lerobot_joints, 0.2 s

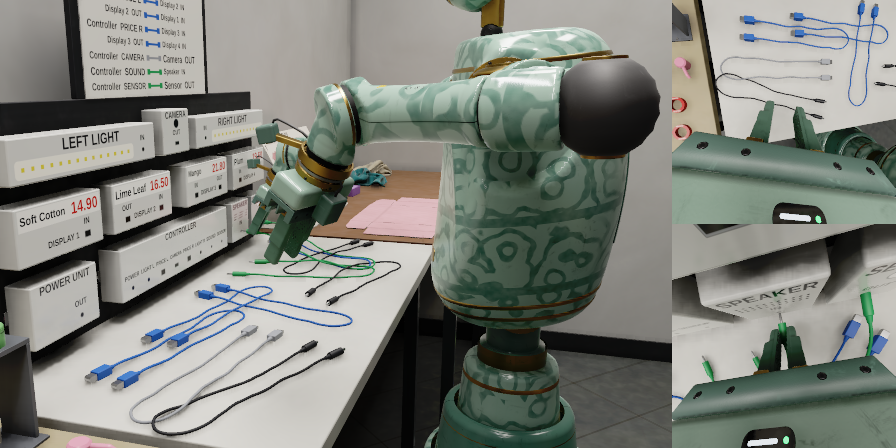R joints 75 58 -87 99 70 -71 80, 568 -338 69, 48 -7 -87, -15 -99 0, 10. L joints 90 103 -87 139 103 -67 27, 362 351 202, 43 -26 -87, -50 -87 1, 28. Torso joints 334. Base. Camera 198 1179 425, 11 -97 -22, -99 -11 0
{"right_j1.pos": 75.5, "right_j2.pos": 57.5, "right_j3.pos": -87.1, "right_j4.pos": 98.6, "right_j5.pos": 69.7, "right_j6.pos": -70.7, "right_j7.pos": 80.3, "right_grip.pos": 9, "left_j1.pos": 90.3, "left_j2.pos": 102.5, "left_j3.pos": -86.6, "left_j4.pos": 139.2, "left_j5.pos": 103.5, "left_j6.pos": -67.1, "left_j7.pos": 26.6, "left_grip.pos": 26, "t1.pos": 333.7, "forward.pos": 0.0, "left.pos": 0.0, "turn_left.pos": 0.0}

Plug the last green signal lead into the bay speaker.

{"right_j1.pos": 75.6, "right_j2.pos": 56.8, "right_j3.pos": -86.9, "right_j4.pos": 97.0, "right_j5.pos": 70.0, "right_j6.pos": -70.3, "right_j7.pos": 79.3, "right_grip.pos": 0, "left_j1.pos": 90.3, "left_j2.pos": 102.5, "left_j3.pos": -86.6, "left_j4.pos": 139.2, "left_j5.pos": 103.5, "left_j6.pos": -67.1, "left_j7.pos": 26.6, "left_grip.pos": 26, "t1.pos": 333.7, "forward.pos": 0.2, "left.pos": 0.0, "turn_left.pos": 0.0}
